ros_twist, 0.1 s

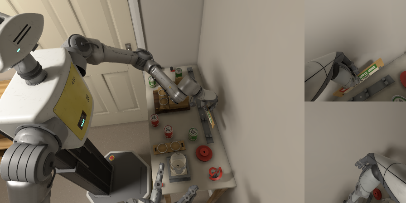R 477 -258 1265, 54 84 1, 78 -49 -39, 104, tips 9 -10 133, 25 112 135, 7 113 135, -11 113 131. L 679 166 1008, 4 0 -100, -100 -8 -4, 0, tips 17 -43 134, 26 -59 135, 7 -58 135, -11 -46 60. Base. Camera 463 -420 1894, -8 60 -80, 99 0 -11

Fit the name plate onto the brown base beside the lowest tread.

right_twist: {linear: {x: 0.000, y: 0.000, z: 0.000}, angular: {x: 0.00, y: 0.00, z: 0.00}}
right_gripper: {position: 0.104}
right_thumb: {thumb_x: 0.000, thumb_y: 0.000, thumb_z: 0.000}
right_index: {index_x: 0.000, index_y: 0.000, index_z: 0.000}
right_middle: {middle_x: 0.000, middle_y: 0.000, middle_z: 0.000}
right_ring: {ring_x: 0.000, ring_y: 0.000, ring_z: 0.000}
left_twist: {linear: {x: -0.184, y: 0.138, z: 0.003}, angular: {x: 0.00, y: -0.04, z: 0.00}}
left_gripper: {position: 0.000}
left_thumb: {thumb_x: 0.000, thumb_y: 0.000, thumb_z: 0.000}
left_index: {index_x: 0.000, index_y: 0.000, index_z: 0.000}
left_middle: {middle_x: 0.000, middle_y: 0.000, middle_z: 0.000}
left_ring: {ring_x: 0.000, ring_y: 0.000, ring_z: 0.000}
cmd_vel: {linear: {x: 0.000, y: 0.000}, angular: {z: 0.00}}
